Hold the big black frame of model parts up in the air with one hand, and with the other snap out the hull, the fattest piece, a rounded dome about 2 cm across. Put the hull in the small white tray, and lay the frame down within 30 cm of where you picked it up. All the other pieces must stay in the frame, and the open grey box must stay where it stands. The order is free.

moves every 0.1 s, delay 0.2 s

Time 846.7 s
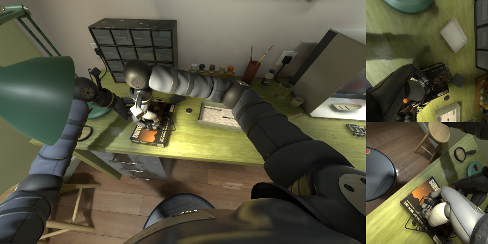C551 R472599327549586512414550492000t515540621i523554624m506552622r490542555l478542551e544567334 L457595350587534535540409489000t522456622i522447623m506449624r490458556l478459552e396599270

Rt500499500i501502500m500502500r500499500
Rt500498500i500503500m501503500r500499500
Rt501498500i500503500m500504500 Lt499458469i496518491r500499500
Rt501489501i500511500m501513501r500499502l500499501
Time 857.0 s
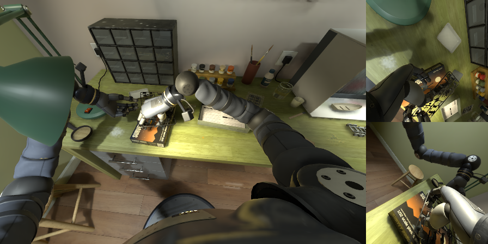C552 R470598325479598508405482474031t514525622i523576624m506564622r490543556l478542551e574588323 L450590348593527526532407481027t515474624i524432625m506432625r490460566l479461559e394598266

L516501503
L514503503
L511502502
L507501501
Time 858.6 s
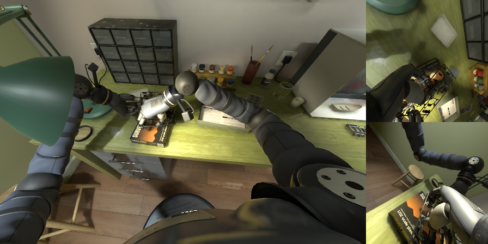C552 R470598325479598508405482474030t515525622i523576624m506564622r490543556l478542551e574588323 L459591350593527527533408478012t515468624i524440625m506442625r490460566l479461559e398599269

Lt500501500i500499500m500505500
Lt500495499i499502499m500501499
Lt501489497i499505498m500502498r500500498l500499498
Lt501483494i498509497m499504496r500500497l501500497
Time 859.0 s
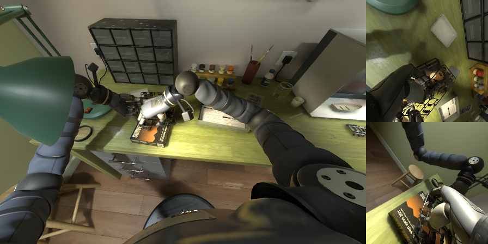C552 R470598325479598508405482474030t515525622i523576624m506564622r490543556l478542551e574588323 L459591349593527527533408478008t515467625i524441626m506448626r490460566l479461559e398599269

Lt501483494m499506497l501500497
R500500499 Li498510497m499507497r500500497l501500497
Lr500500497
Ll500500498
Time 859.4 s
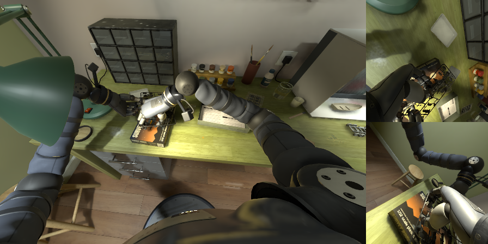C552 R470598325479598508405482474030t515525622i523576624m506564622r490543556l478542551e574588323 L459591349593527526533408479004t516464624i523442625m506447624r490460563l479461557e398599269

Lr500500497l500500498
hold
Lm500506497r500499497l500499498
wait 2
Lt501475489i498513494m499510494r500499499l500499499
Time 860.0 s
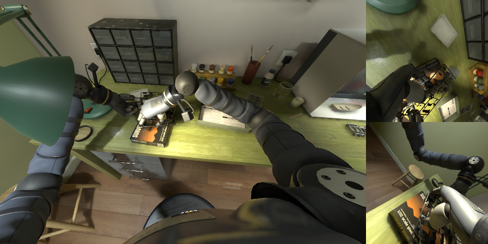C552 R470598325479598508405482474030t515525622i523576624m506564622r490543556l478542551e574588323 L459591349593527526533408479004t516464624i523443626m506448625r490460558l479460553e398599269

Lt503466483i497518492m499514492
Lt503466482m499515491r500499499l500499499
Lt504466482i498519491r499499499
Lt504467483
Lr500499499
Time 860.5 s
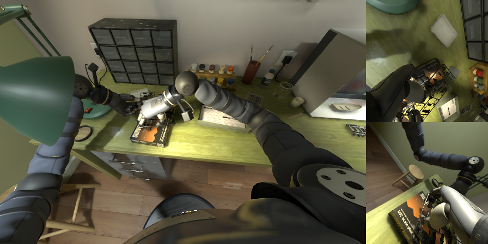C552 R470598325479598508405482474030t515525622i523576624m506564622r490543556l478542551e574588323 L459591349593527527533408479002t515463623i521443625m506448624r490458557l478459551e398599269

Lt499469484i493511495r500499499
Rt507516497 Lt503475486i494509496m499506497
L500500500500500500500
Lt504477487i497514494
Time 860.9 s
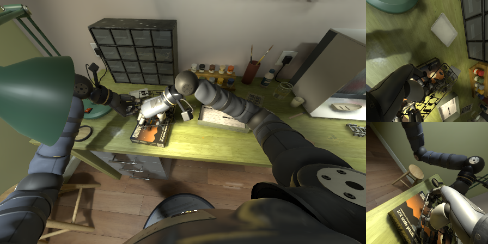C552 R470598325480598508405482474030t512525622i523576624m506564622r490543556l478542551e573588324 L459591349593527526533408479000t516452620i524450623m505459618r490457556l478459551e398599269

Li497516493
R501500500500500500500 Lt503476486
Lt503475486i493511495m499505498
Lt503476487
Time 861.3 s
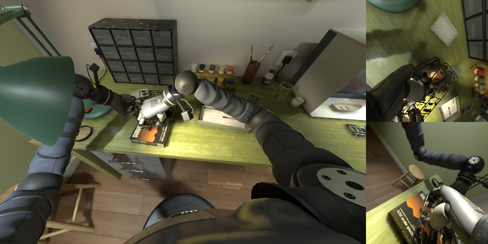C552 R470598325480598508405482474030t513525622i523576624m506564622r490543556l478542551e573588324 L460591349593527526533408479000t516452620i526452623m505460618r490457556l478459551e398599269

Lt501488495i497505498m500502499
Lt500502500i503503499m500499501
Lt500504499i504501499m499497501
Lt500505499i503498499m499495501
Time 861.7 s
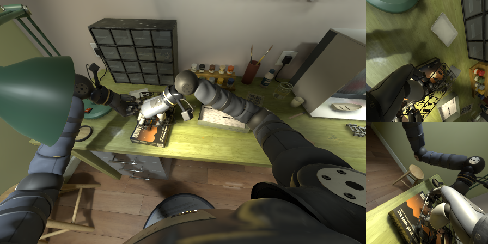C552 R470598325480598507405483473030t514525622i523576624m506564622r490543556l478542551e573588324 L460591349593527526533408479000t515451620i524449625m505461618r490457556l478459551e398599269

Lt499505499i503495500m499494501
Lt499513502i503487501m499486504r500501502l500501501
Lt498519504i502479502m500477507r500501504l500501503
Lt498517504i498479501m501478507r500503505l501503504
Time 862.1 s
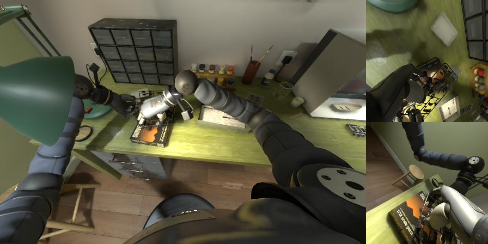C552 R470598325480598508405482473030t514525622i523576624m506564622r490543556l478542551e573588324 L460591349593527526533408479000t516454619i527449623m505458617r490457556l478459551e398599269

Lt499511503i496490501m500485504r500501506l501501505
Li496499501m501493502
Li498504501r500500504l501500503
Ll500500502
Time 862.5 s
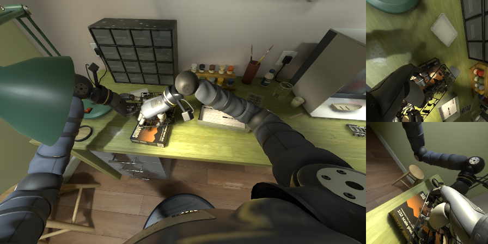C552 R471598325480598507405482474030t516524622i523576624m506564622r490543556l478542551e574588323 L459591349593527526533408479027t514473623i526428625m505434625r490460562l479461556e398599269

Lm501499500r500500502l500500502
Rt501516497m499499499
Lr500500501
hold
Li499501500
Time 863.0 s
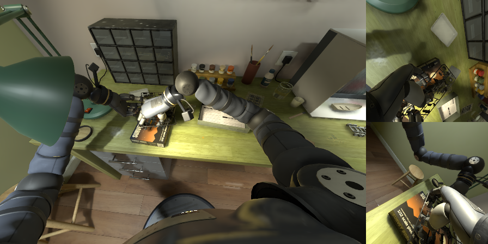C552 R471598325480598508405482474030t516524622i523576624m506564622r490543556l478542551e574588323 L459591349593527526533408479028t515475624i524432626m506432626r490459566l478461559e398599269

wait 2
L496499499
L492498499501499500500
L485497497
L479496495
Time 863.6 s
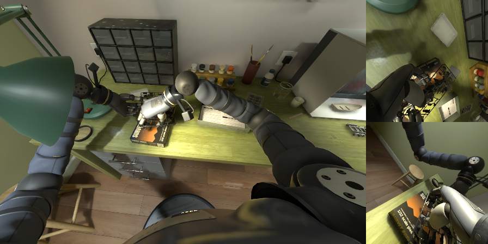C552 R471598325480598508405482474031t515524622i523576624m505564621r490543556l478542551e574588323 L459591349593527526533408479027t515475624i523433626m506432626r490460566l479461559e398599269

R503498500500502500500 L473496491
R508497501500505499500 L469496488
R516495503500509498500 L464496485
R523493505500513497500 L460497483
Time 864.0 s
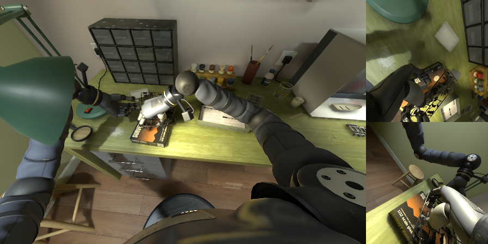C552 R471597325480598508405482475031t515524622i523576624m505564621r490543556l478542551e574588323 L450589347592527527533408478027t515475624i523433626m506432626r490460566l479461559e393598265

R526495506499515496500 L458497481
R528498507499515496500 L458497480
R530500507499516496500 L460498481
R531502507500518496500t501516497i500486498m501500500 L465498484
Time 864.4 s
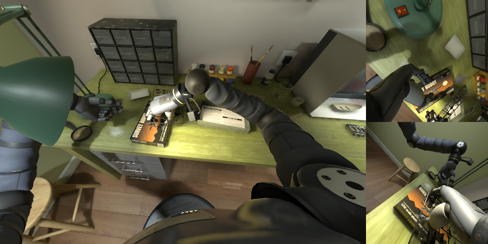C552 R480595327485598510401486492031t515524622i523576624m505564621r490543556l478542551e582586322 L433588340592527527533408478027t515475624i523433626m506432626r490460566l479461559e385597255

R530502507500518496500 L475498489
R530502507499517496500 L486500493
R530503508499517496500 L494500497
R530503508499517495500
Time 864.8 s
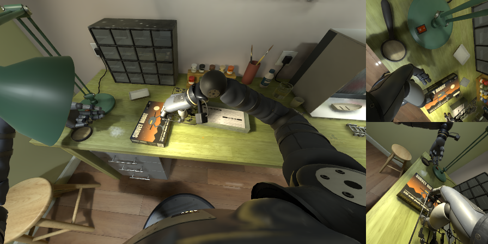C552 R494596330494599512402492518030t514524622i524575624m506564621r490543556l478542551e593583318 L418587333592527527533408478027t515475624i523433626m506432626r490460566l479461559e379594246

R530502507500516495500
R528503507500516496500
R522508505500513497500
R514513503499508498500
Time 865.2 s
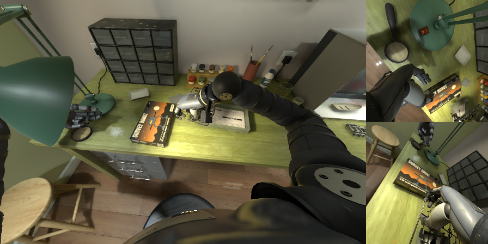C552 R507597333503599512409498542030t514524622i525574624m506564621r490543556l478542551e602580313 L417587332592527527533408478027t515475624i523433626m506432626r490460566l479461559e379594245

R507517502500504498500 L500500500
R502519501500501499500t504516497i498488499
R500515500
R500510500
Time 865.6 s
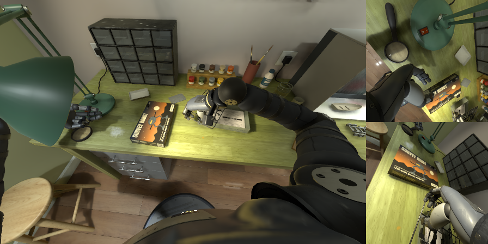C552 R514602335508599510416501555030t514524622i525574624m506564621r490543556l478542551e606580309 L417587332592527527533408478027t515475624i523433626m506432626r490460566l479461559e379594245

hold
R500501499
hold
hold
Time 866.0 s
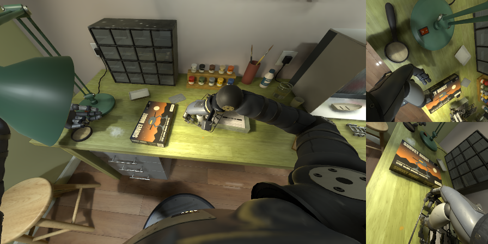C552 R514607335508599510416501554030t515524623i524575624m506564621r490543556l478542551e607582308 L417587332592527527533408478027t515475624i523433626m506432626r490460566l479461559e379594245

R500503500
R500506500
R500508500
R500510500
R500509500
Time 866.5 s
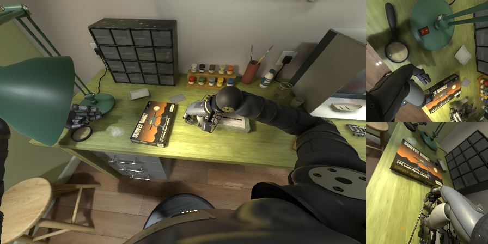C552 R514608335508599510416501554030t515524623i524575624m506564621r490543556l478542551e608582307 L417587332592527527533408478027t515475624i523433626m506432626r490460566l479461559e379594245

R500506500
R500503500
hold
hold
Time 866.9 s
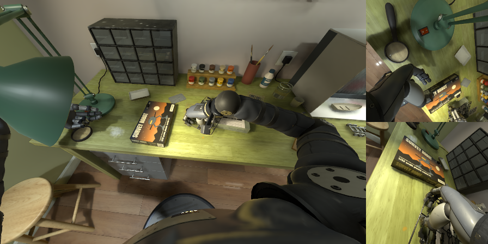C552 R514612335508599510416501554030t515524623i524575624m506564621r490543556l478542551e608583306 L417587332592527527533408478027t515475624i523433626m506432626r490460566l479461559e379594245

hold
Rt501508499i499493500
Rt499500500i500499500
R499500500t500499500i500501500m500502500
Rt500498500i500502500m500503500
Rt501498500i500503500m500505500
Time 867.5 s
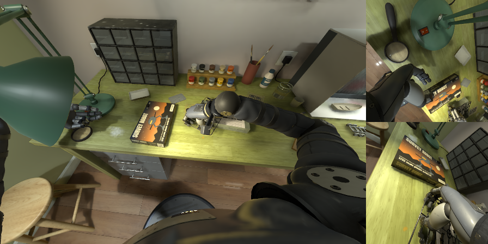C552 R514612335508599510416501554033t515522623i524576624m506564621r490543556l478542551e608583306 L417587332592527527533408478027t515475624i523433626m506432626r490460566l479461559e379594245

Rt501492501i500508501m500513502r500499502l500500501
Rt501481501i499518501m500522503r500497503l500500503
Rt500478501i499517501m500520503r500498506l500499503
Rt500481500i499507500m500513502r500499504l501498505
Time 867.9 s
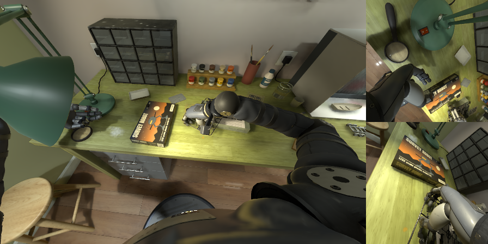C552 R514612335508599510416501554042t515518623i524581624m506570622r490542556l478542551e608584306 L417587332592527527533408478027t515475624i523433626m506432626r490460566l479461559e379594245

Rt500488499i500498500r500500503l501499503
Rm500502500r500500502l500500503
Rt500498499m500501500r500500502l500500502
Rt500501500i500499500r500500502
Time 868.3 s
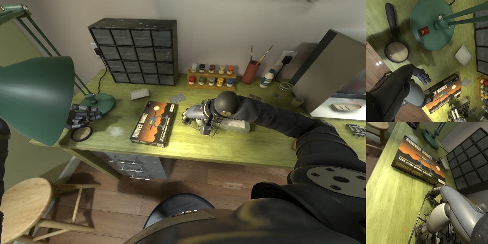C552 R514612335508599510416501554082t515495624i523594625m507590625r490540562l478540556e608584306 L417587332592527527533408478027t515475624i523433626m506432626r490460566l479461559e379594245

Rt500503500r500500502
Rt499505501r500500502l501500501
Rt499505501r500500502
R500500501t499505501
R499500501t500505500l500499501
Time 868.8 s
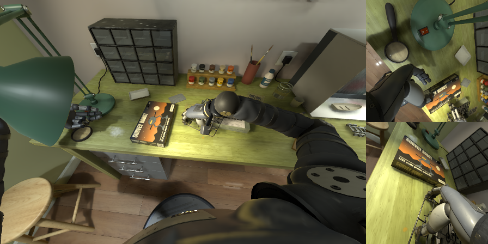C552 R514612335508599510416501554081t515496624i524592625m507591625r490540565l478540558e608584306 L417587332592527527533408478027t515475624i523433626m506432626r490460566l479461559e379594245

R498499501t500504500
R498499501
R498500502
R498500502
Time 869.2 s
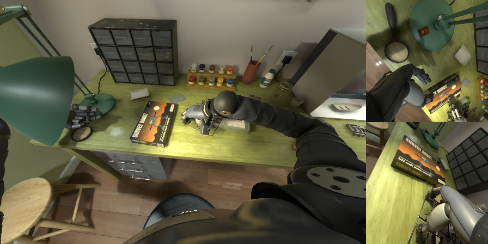C552 R513612335508599510416501554075t515502624i524592625m507591625r490540566l479539560e607584306 L417587332592527527533408478027t515475624i523433626m506432626r490460566l479461559e379594245

R498499501
R497499501
R497499501
R498498501
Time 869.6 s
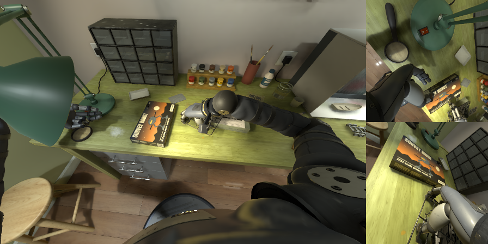C552 R513612336508599510416501554074t515502624i524592625m507591625r490540566l478539560e606584307 L417587332592527527533408478027t515475624i523433626m506432626r490460566l479461559e379594245

R499497500
R500496500
R500494499t500499500
R501492498
